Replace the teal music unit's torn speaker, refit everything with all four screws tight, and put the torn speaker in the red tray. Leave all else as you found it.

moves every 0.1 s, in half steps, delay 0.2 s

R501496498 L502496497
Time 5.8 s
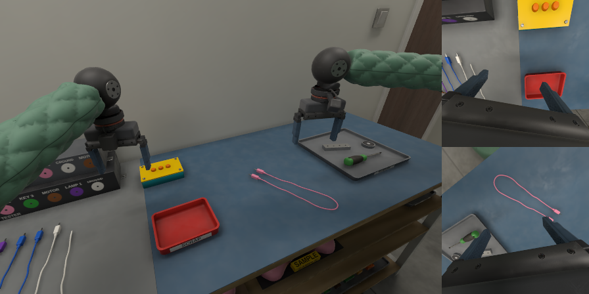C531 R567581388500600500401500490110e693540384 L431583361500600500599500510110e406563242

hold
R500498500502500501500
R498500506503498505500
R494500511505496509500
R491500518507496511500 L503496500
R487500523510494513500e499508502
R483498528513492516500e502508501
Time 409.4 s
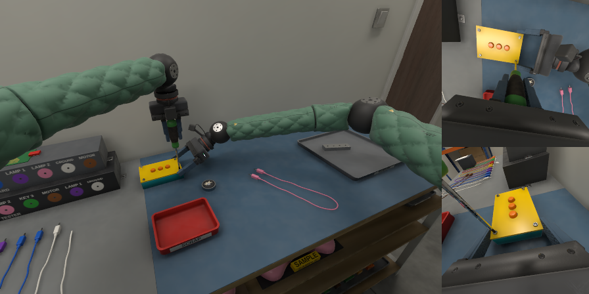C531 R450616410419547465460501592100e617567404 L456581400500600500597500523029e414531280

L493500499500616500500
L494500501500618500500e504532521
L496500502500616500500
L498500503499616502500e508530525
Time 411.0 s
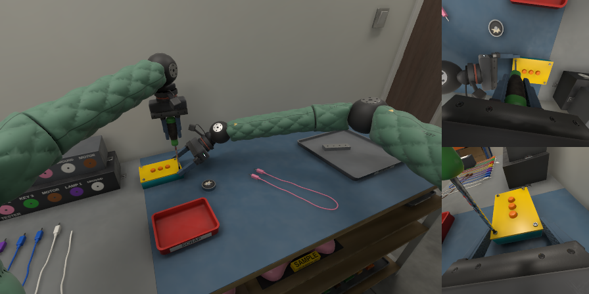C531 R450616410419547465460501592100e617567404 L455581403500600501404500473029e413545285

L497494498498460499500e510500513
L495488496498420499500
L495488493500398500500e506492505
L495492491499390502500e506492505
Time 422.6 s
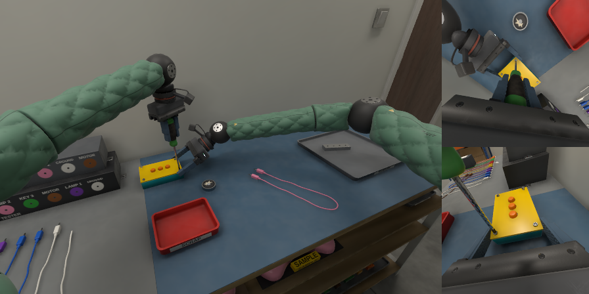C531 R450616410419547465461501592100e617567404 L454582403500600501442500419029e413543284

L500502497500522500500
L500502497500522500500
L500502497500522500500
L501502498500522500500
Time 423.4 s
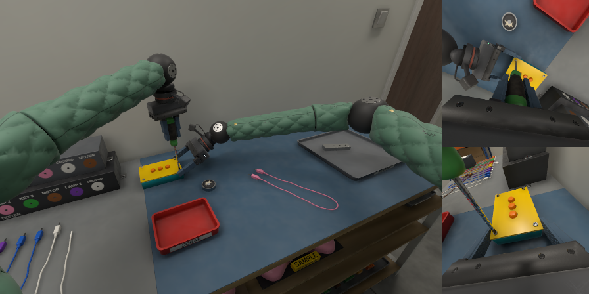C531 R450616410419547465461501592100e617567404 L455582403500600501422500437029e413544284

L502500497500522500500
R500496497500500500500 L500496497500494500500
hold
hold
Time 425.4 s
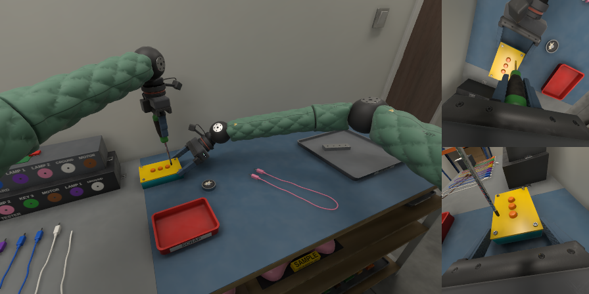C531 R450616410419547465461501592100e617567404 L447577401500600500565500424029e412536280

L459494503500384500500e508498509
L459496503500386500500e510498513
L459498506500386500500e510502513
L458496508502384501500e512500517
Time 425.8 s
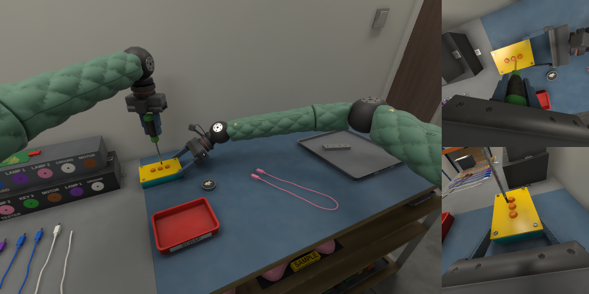C531 R450616410419547465461501592100e617566404 L439577402500600500600500496029e412533278

L460496509502386501500e513498518
L461496510500386500500e517498521
L466496511500386500500e518500522
L468496511502386501500e518502525
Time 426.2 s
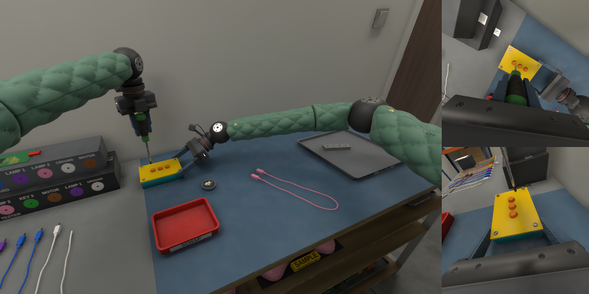C531 R450616410419547465461501592100e617566404 L430577404500600499570501572029e413530278

L471496510502386501500e518502525
L473496509500386500500e520502526
L479496507500388500500e520502526
L487498507502386501500e520502526
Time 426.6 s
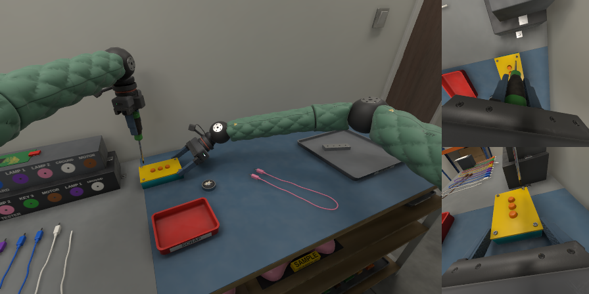C531 R450616410419547465461501592100e617566404 L423577407500600500495501600029e415528280

L491504505502384501500e518502525
L495508503500394500500e517506524
L497506500500430500500e514510524
hold
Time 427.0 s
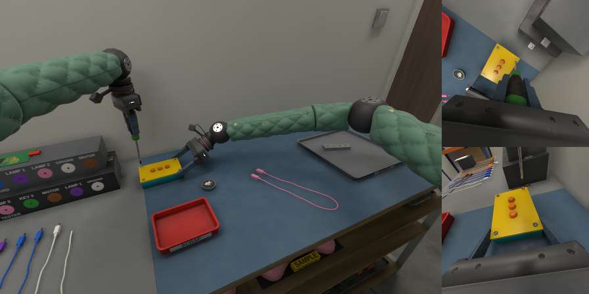C531 R450616410419547465461501592100e617566404 L420578409500600500424500565029e417525281

hold
L500496497500500500500
L500496497
hold
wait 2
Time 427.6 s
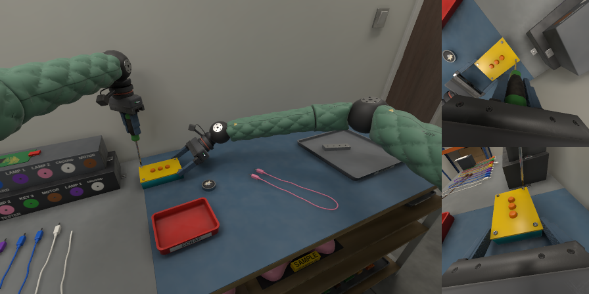C531 R450616410419547465461501592100e617566404 L420579409500600500412500548029e418524281

L499498494
L501500493
L499504494
L501506496
L501506498
L502504497500506500500
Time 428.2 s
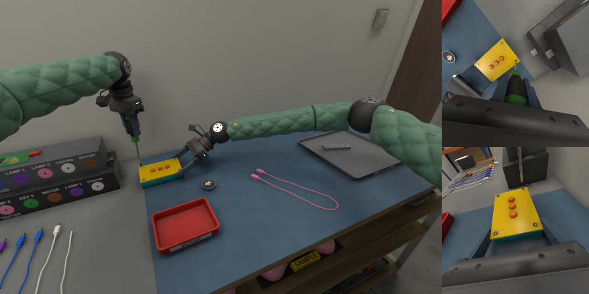C531 R450616410419547465461501592100e617566404 L420579409500600500412500548029e417524281

L504502495500544500500
L503500492500584500500e501528518
L505500491498608499500e501532518
L505500491500610500500e499530517
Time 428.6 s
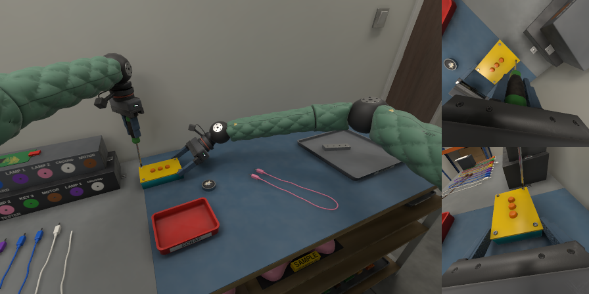C531 R450616410419547465461501592100e617566404 L420581408500600500424500565029e417526280

L503500490500612500500e499532517
L500500490498612499500e501532518
L497500490498612499500e500532516
L497500490500612500500e497532513
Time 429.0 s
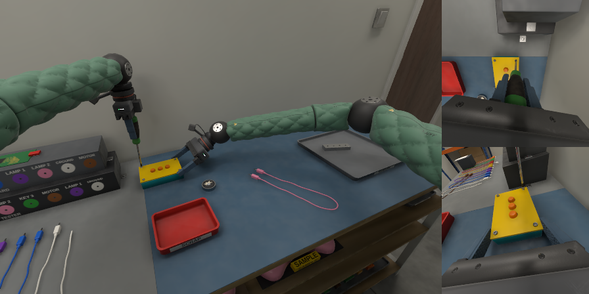C531 R450616410419547465461501592100e617566404 L421581407500600500492500600029e414529279

L496500492500612500500e500530516
L495500493499612502500e503530518
L494500495499614502500e503530518
L494500495500606500500e503526515
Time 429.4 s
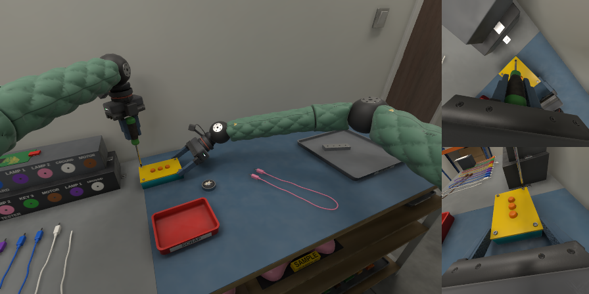C531 R450616410419547465461501592100e617566404 L420581406500600500566500575029e412532278

L498500496502568501500e505522517
L500500497
hold
L498500499500500500500
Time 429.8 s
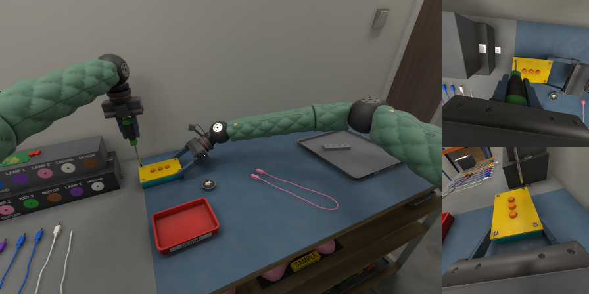C531 R450616410419547465461501592100e617567404 L419581405500600500597500524029e411535278

hold
L501500498
L501500498502506501500
L498500499500542500500
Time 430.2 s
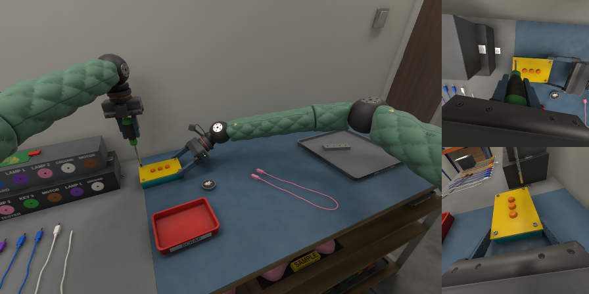C531 R450616410419547465461501592100e617567404 L419581405500600499597500523029e412535278

L494500498500582500500e506520518
L494500498501606498500
L496500499503614500500e503526518
L497500500502612501500
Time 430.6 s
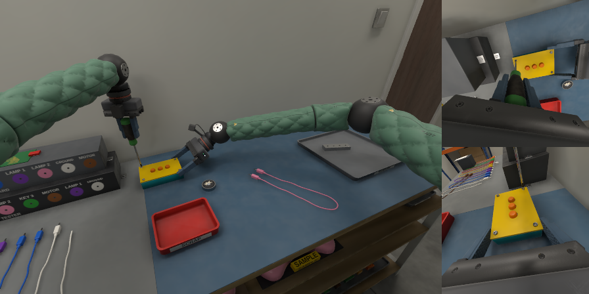C531 R450616410419547465461501592100e617566404 L418581405500600499599500484029e411536279

L498500503500612500500e511522524
L498500503500612500500
L499500504501610498500e510522523
L500500503501612498500
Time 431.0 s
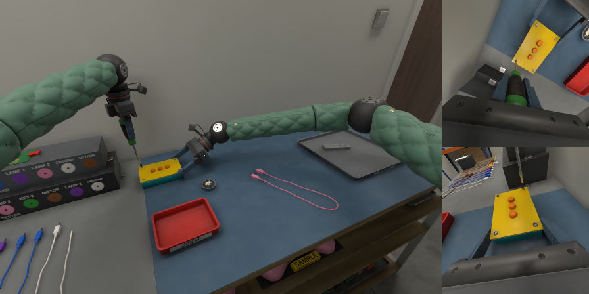C531 R450616410419547465461501592100e617566404 L417581406499600500557500418029e411539279

L502500504498610499500e514522524
L503500502498614499500
L505500504498610499500e514522524
L506500502498610499500
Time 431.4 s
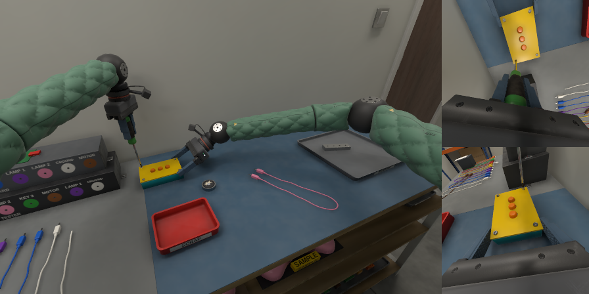C531 R450616410419547465461501592100e617566404 L417581407499600500480500402029e411541280

L506500502498604499500e516516525
L504500498498568499500
L502500497
hold
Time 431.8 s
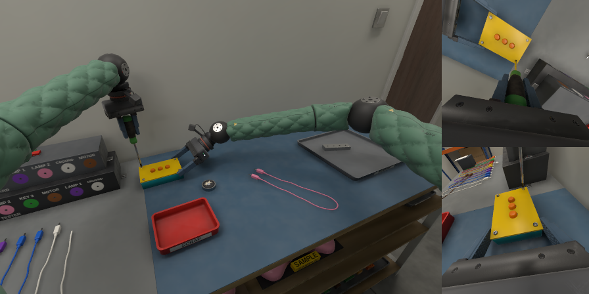C531 R450616410419547465461501592100e617566404 L418581408500600500418500442029e412543282

hold
L498494496498462499500
L497488495498420499500
L496488492500396500500e510498513
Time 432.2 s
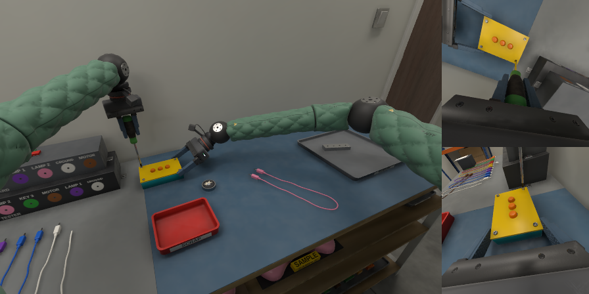C531 R450616410419547465461501592100e617566404 L418581408500600500417500444029e411543282

L497492490499388502500e511492512
L499494489500386500500e508496509
L500494490500386500500e508500512
L502496491500390500500e508500512
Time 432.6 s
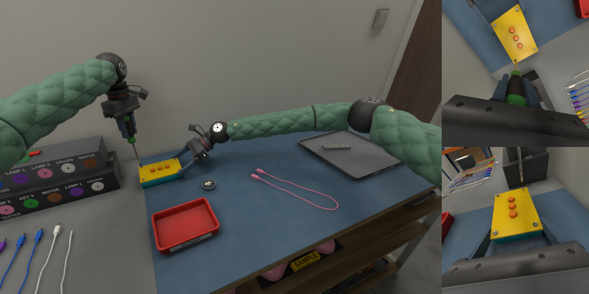C531 R450616410419547465461501592100e617566404 L417580407500600500477500403029e411541281

L503496492500388500500e508502512
L505496491500388500500e508502512
L505496491500388500500e508502512
L506496492500388500500e510498513
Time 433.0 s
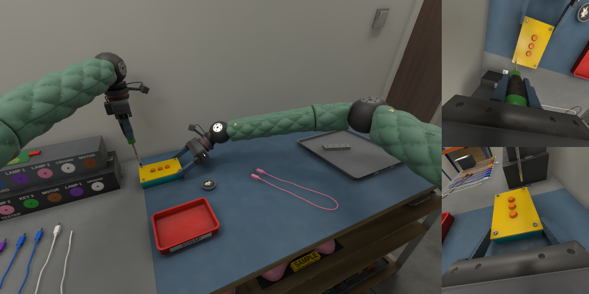C531 R450616410419547465461501592100e617566404 L417580406500600500553500415029e411539279

L507496495500388500500e510502516
L508496496500388500500e512500517
L508498496500388500500e512502520
L508496499500388500500e515498520
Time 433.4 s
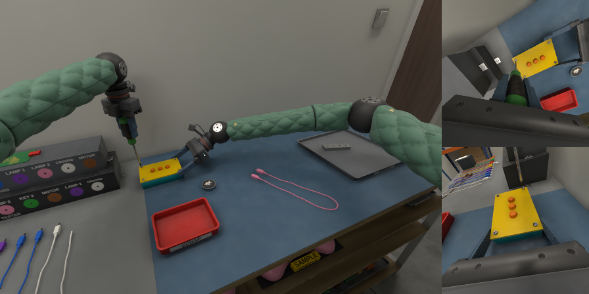C531 R450616410419547465461501592100e617566404 L418580405500600500598500479029e411536278

L507496501500386500500
L506494502500386500500e518496522
L506498502500384500500
L506496502500384500500e518496522
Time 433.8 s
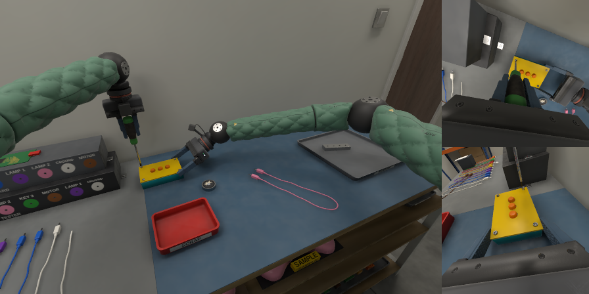C531 R450616410419547465461501592100e617566404 L420580405500600500582500557029e412534278

L505496504500384500500
L503494505500384500500e520496526
L501498506500382500500
L499500504502384501500e520494523
